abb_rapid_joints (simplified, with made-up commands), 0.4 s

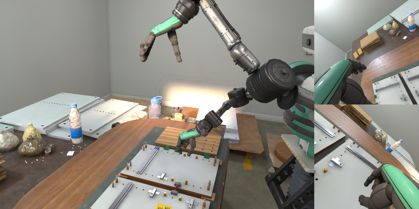R joints 59 32 -79 102 23 -83 82, 502 -65 293, 5 -1 -100, 98 -19 5, 13, tips 15 27 125, 15 66 125, 6 44 74, -10 40 66, -21 39 60. L joints 108 14 -49 51 52 -103 25, 597 142 767, 0 0 -100, -100 0 0, 96, tips 15 12 123, 21 -106 124, 4 -106 125, -13 -107 122, -28 -104 102. Torso joints 409. Base. Camera 484 937 884, 15 -93 -33, -99 -16 2
T_ROB_R: MoveAbsJ [58.8,31.9,-79.3,102.2,23.0,-82.5,82.1], v10, fine, tool0;
T_ROB_R: g_MoveTo 12.6;
T_ROB_R: Set_thumb [15.0,27.2,124.5];
T_ROB_R: Set_index [15.1,66.0,125.5];
T_ROB_R: Set_middle [6.4,43.6,74.0];
T_ROB_R: Set_ring [-9.6,40.2,65.8];
T_ROB_R: Set_little [-21.3,39.2,60.0];
T_ROB_L: MoveAbsJ [107.6,14.4,-49.3,50.6,51.9,-102.6,24.9], v10, fine, tool0;
T_ROB_L: g_MoveTo 96.0;
T_ROB_L: Set_thumb [15.1,12.0,123.1];
T_ROB_L: Set_index [21.1,-105.7,124.2];
T_ROB_L: Set_middle [4.0,-106.2,125.3];
T_ROB_L: Set_ring [-12.5,-106.9,121.5];
T_ROB_L: Set_little [-28.1,-104.4,102.2];
Set_torso [409.3];
Set_base [0.0,0.0,0.0];

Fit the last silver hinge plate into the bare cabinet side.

T_ROB_R: MoveAbsJ [58.0,47.8,-77.2,106.5,27.9,-73.0,75.9], v300, fine, tool0;
T_ROB_R: g_MoveTo 12.8;
T_ROB_R: Set_thumb [14.9,26.4,124.3];
T_ROB_R: Set_index [14.6,66.2,125.6];
T_ROB_R: Set_middle [6.4,43.5,73.3];
T_ROB_R: Set_little [-21.1,39.0,60.4];
T_ROB_L: MoveAbsJ [107.8,14.3,-49.3,50.3,51.9,-102.6,24.7], v10, fine, tool0;
Set_torso [408.2];
Set_base [0.0,-0.1,0.0];
